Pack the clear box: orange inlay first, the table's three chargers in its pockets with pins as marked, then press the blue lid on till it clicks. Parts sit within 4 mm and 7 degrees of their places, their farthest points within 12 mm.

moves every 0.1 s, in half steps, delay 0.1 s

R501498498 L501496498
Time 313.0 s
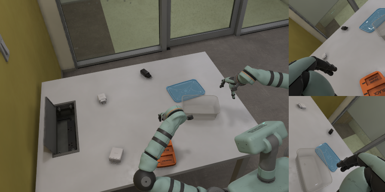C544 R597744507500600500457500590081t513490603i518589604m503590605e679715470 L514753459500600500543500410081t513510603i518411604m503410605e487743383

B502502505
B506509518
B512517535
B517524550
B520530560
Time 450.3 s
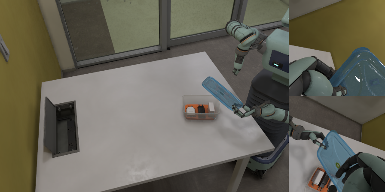C544 R612727532509585552462552423010t515523590i515556592m505537562e620701597 L612771507421459546560468573000t514467603i518456605m504457605e729789487

L484462550530502480500
L477460562527498476500
L473462571526496474500t502466479
L477476570526496473500
L484492566523494471500
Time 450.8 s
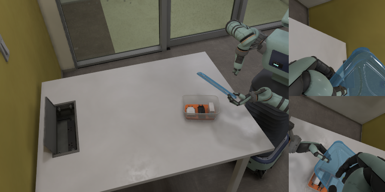C544 R612727532509585552462552423010t515523590i515556592m505537562e620701597 L606761521414463534550438560000t513467603i518456605m504457605e717775486

L491506560524494473500
L496520555524494473500
L501532549524492473500
L504542547524492475500e473522538
L509554543524492475500e480530536
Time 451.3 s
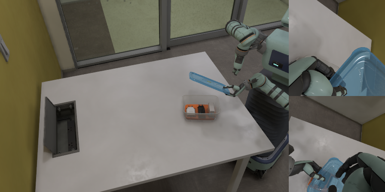C544 R612727532509585552462552423010t515523590i515556592m505537562e620701597 L603766536404480522528415545000t513467603i518456605m504457605e704773494

L513562540524490473500e486530533
L515572535526490473500e492534531
R502496501 L517576533524490475500e497536530
L518576530523492477500e502536524
L519570524520494480500e506532521
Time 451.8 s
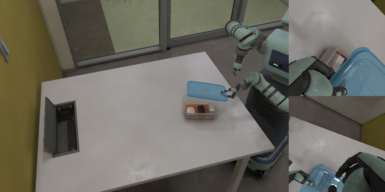C544 R612727532509585552462552423010t515523590i515556592m505537562e620701597 L605785546401500511503403525000t513467603i518456605m504457605e701782504

L515552517512494484500
L511534512510496489500
L507516504
hold
hold
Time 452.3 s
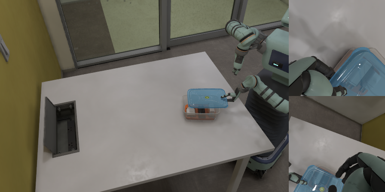C544 R612727533509585552462552423010t515523590i515556592m505537562e620701597 L608799550401511507489401513000t513467603i518456605m504457605e702788508

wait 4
Li498524485m501517489
hold
hold
L500500485
L499506471502502501500
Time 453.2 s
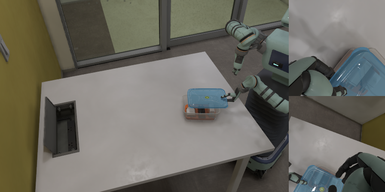C544 R612727532509585552462552423010t515523590i515556592m505537562e620701597 L608799550401511507489401513000t513467603i517456605m503457605e702788507

L500514467504502501500
L500520469504502501500
L501520481
L502516493
L502508499
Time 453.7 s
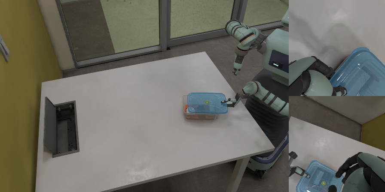C544 R612727532509585552462552423010t515523590i515556592m505537562e620701597 L608804543401511509490401510000t513467603i517456605m503457605e706789503

hold
hold
hold
Lt500481492i499513494m501509495
Lt501500500i500501500m500501500
Lt500501500i500499500m500499500
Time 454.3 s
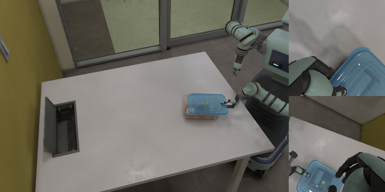C544 R612727532509585552462552423010t515523590i515556592m505537562e620701597 L608805543401511509490401510000t513467604i517456605m504457605e707789503

Lt500501500i500498500m499499500
Lt499501499i500498499m499498499
Lt500502499i500498499m499497499
Lt499508500i500492500m500489499
Lt500510501i500490501m500488500
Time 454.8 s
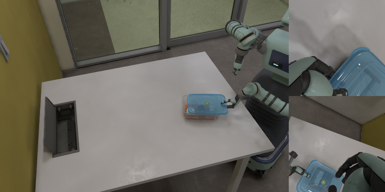C544 R612727532509585552462552423010t515523590i515556592m505537562e620701597 L608805543401511509490401510005t513471603i517452604m503453605e707789503

Lt500507501i500491501
hold
hold
hold
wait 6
L509498502
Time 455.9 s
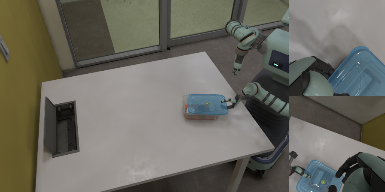C544 R612727532509585552462552423010t515523590i515556592m505537562e620701597 L608805543401511509490401510025t513479604i518442606m503442605e707789503

L523498500
L539496498
L557496496
L550508495e538522486
L524528496
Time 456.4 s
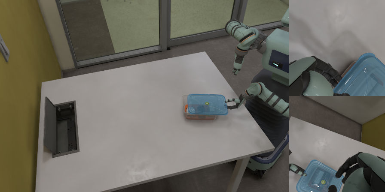C544 R612727532509585552462552423010t515523590i515556592m505537562e620701597 L617805542401511509490401510025t513479604i518442606m503442605e714793500

L495530497
L475514500
L466500505
L465496507
L470496504
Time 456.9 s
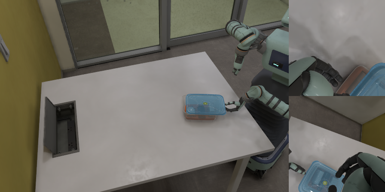C544 R612727532509585552462552423010t515523590i515556592m505537562e620701597 L612810542401511509490401510025t513479604i518442606m503442605e711793502

L478496504
L486496502
L490498503
L494498502
L498496501
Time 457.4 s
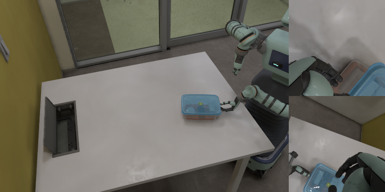C544 R612727532509585552462552423010t515523590i515556592m505537562e620701597 L607810542401511509490401510025t513479604i518442606m503442605e708791504

hold
hold
hold
Rt500497503i499504504m500500503 Lt499500500
Rt500489511i499514511m499504519
Rt500477514i501526513m498522537
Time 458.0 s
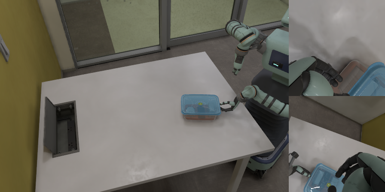C544 R612727532509585552462552423013t515522592i514558595m505536564e620701597 L607810542401511509490401510024t513479604i518442606m503442605e707791504

Rt500473509i503525507m498544537
Rt499478503i504518500m499544523
Rt498488499m500532507
Rt498494499m500516500
hold
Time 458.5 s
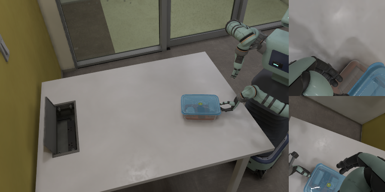C544 R612727532509585552462552423081t513491604i517588605m503585606e620701597 L607810542401511509490401510025t512479604i518442606m503442605e707791504

Lt501500500
R501500502t500505501i500495501m500495500 L506496500
R495506503500498500500t500504501 L516496500
R487516507500496500500t500505501i500495501 L523482500
R480526509498494499500t500506500i500495500m500495500 L516458500
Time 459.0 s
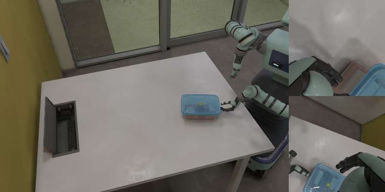C544 R610728533509585552463552423078t513494604i518584605m503584605e619701598 L609810542401511509490401510025t513479604i518442606m503442605e708791503

R470536512497492497500i500495500m500495500 L508440500e492482492
R461548516497490497500t500504500i500496500m500495500 L504434501
R455556518497490497500t500505500i500496500m500495500 L502440501
R455558518497490497500t500505500i500496500m500495500 L501452502
R457562517497488497500t500505500i500496500m500495500 L502470501
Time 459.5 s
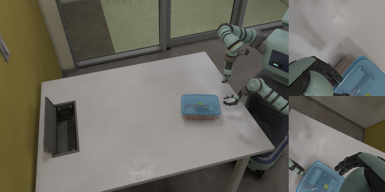C544 R600741536507586551471551419063t513501605i517577606m503577605e611709603 L610795542401511509490401510025t513479604i518442606m503442605e707786501

R461562516497490497500t500505500i500496500m500495500 L502486501
R463564516497492497500t500505500i500496500m500495500
R464566513497492497500t500505500i500496500m500495500
R466566513497492497500t500504500i500496500m500495500
R467568515497492497500t500504500i500496500m500495500
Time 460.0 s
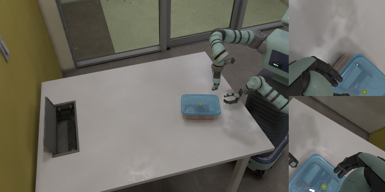C544 R588760540505587549480549415049t513509605i517571605m503569605e603721609 L610793542401511509490401510025t513479604i518442606m503442605e705784500

R469568514498492499500t500504500i500495500m500495500
R470568512498494499500t500504500i500495500m500495500
R470568512497494497500t500504500i500495500m500495500
R470566512497494497500t500504500i500495500m500495500
R474562511498494499500t500504500i500495500m500495500
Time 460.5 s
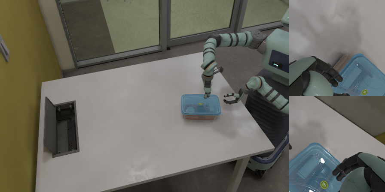C544 R579780544505588548487548413036t513514605i517564606m503562605e599733613 L610793542401511509490401510025t513479604i518442606m503442605e706784500

R480552509t500504500i500494500m500495500
R487538507500496500500t500504500i500494500m500495500
R491524504t500504500i500494500m500495500
R497514503500498500500t500505500i500494500m500495500
R501504502t500505500i500494500m500495500
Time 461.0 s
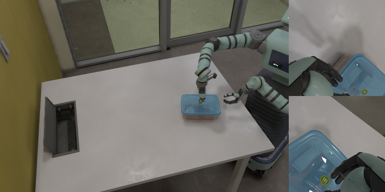C544 R573792546504588547491548413021t513520605i517554606m503553605e598741614 L610793542401511509490401510025t513479604i518442606m503442605e706784500

R502498501498500501500t500505500i500494500m500495500
Rt500505500i500494500m500494500
Rt500505500i500494500m500494500
Rt500505500i500493500m500494500
R504496499t500505500m500495500
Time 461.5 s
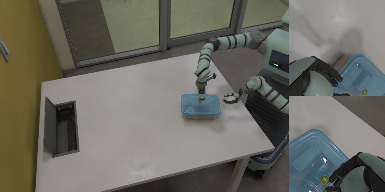C544 R573793546504588547491547412007t513527605i517546606m503546606e598741614 L610793542401511509490401510025t513479604i518442606m503442605e706784500

R505494497t500505500
Rt500506500
Rt500506500
Rt500504499i500497499m500499499
Rt501515493i499489495m500495497
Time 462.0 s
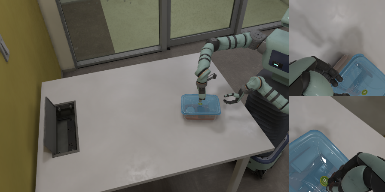C544 R574792545504588547491547412000t513534605i517543606m503542606e598741614 L610793542401511509490401510025t513479604i518442606m503442605e706784500

Rt502517493i499488495
R502498501t501512496i500492497m501497499
R502510501t501502499i501498499m501500500
R502522501t501501499
R502530501
R502534501
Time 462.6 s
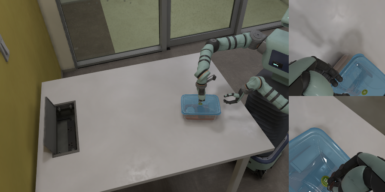C544 R573797546504588547491547412000t512535604i518542605m504540605e598743614 L610793542401511509490401510025t513479604i518442606m503442605e706784500

R502528501
R504520501
R504516501500500500500
R504514501
R504514501
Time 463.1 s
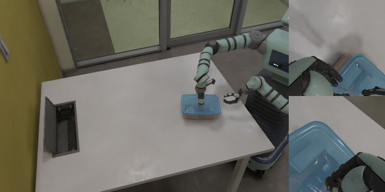C544 R573803546505588547491547412000t512534604i518541605m504540605e598747614 L610793542401511509490401510025t513479604i518442606m503442605e706784500

R502520501t500503499
R501522504i501502501
R502526506
hold
R500522508t502513496i500501501m500503502
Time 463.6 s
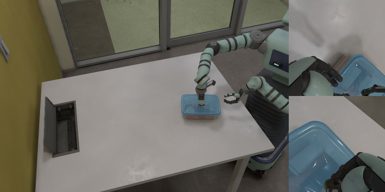C544 R574805545504589546491546412000t511530605i517535602m504535602e598748613 L611793542401510509490401510025t513479604i518442606m503442605e706784500

Rt504528487i499492496m500498499
Rt507540475i498484489m500494496
Rt508541474i498483488m501494495
R501524510
R500526508
R498526509i498482488
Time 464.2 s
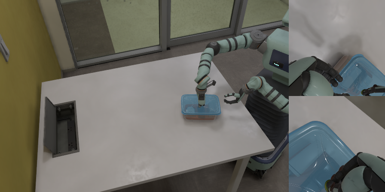C544 R574805545504589546491546412000t510533604i517534602m504535601e598748613 L611793542401510509491401510025t513479604i518442606m503442605e706784500

Rm501494496
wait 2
R498518509
R498510509t506531484i499489493m500497498
R498502507t506529485m500497498
R502494506t508537475i498482487m500493495
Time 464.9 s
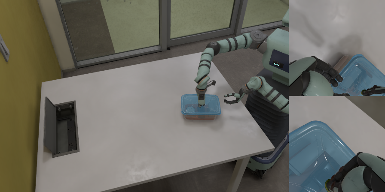C544 R573805545504588547491547412000t511535603i517534602m504535602e598748613 L611793542401511509490401510025t513479604i518442606m503442605e705784500

R503484505m500493495
R503474503t507536476
R505460503
R507450502
R504452499
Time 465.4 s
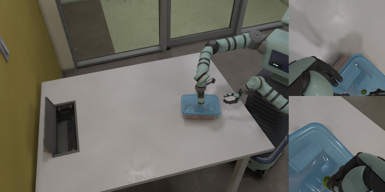C544 R573800546505588547491547412000t510537603i517534602m503537602e598745614 L610793542401511509490401510025t513479604i518442606m503442605e705784500

R502462499
R502478499
hold
Rt507530482i498485491m501493497
R504496501t505523488i500491495m500496499
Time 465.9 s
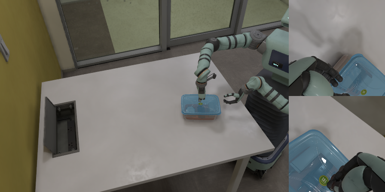C544 R573792546505588547491547412000t510537603i517534602m503537602e598741614 L610793542401511509490401510025t513479604i518442606m503442605e705784500

R504494501t503519490i500493496m500498499
R509484502t502509495i502502500m499505501
R514472505t501488500i503518503m499517503
R520460507t501474501i504527503m498525503
R523452508t500473502i503523502m499520502
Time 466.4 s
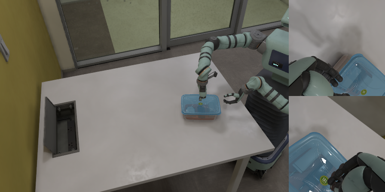C544 R575788546504588547491547412000t510535602i519546605m501548605e598739615 L610793542401511509490401510025t513479604i518442606m503442605e705784500

R523450508t500482501i501516500m500514500
R522450507t501492500i499507499m502506499
R522450507t501498500
R522452507
R520456507t501500501i499500500m501500500
